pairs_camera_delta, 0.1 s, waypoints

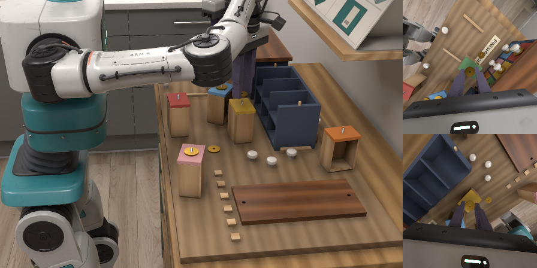R 104 -111 1296, -2 86 51, -67 37 -64, 30. L 54 -252 1536, -2 86 51, 60 -40 69, 31. Base. Camera 724, 2 -86 -51

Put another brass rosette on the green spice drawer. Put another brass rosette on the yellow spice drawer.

R: position x=+2 y=+2 z=+1 rotation rx=+0.0 ry=+0.6 rz=+0.1 grip=-30 | L: position x=+0 y=+1 z=+0 rotation rx=-0.1 ry=+0.2 rz=+0.0 grip=-30 | base forward=+0 left=+0 turn_left=+0.0
